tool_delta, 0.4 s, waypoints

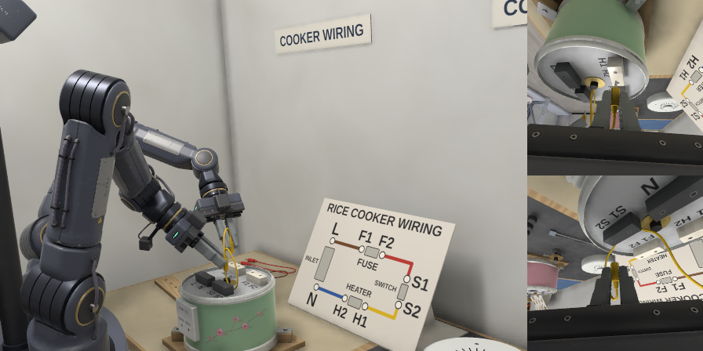R -118 379 1149, 71 70 -7, 10 0 100, 10. L -106 388 1295, 26 79 -56, 91 -1 41, 10. Base. Camera 606, -1 17 98, 100 7 0

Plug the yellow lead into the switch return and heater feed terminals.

R508500508500500500490 L502500502500500500490 B500500500
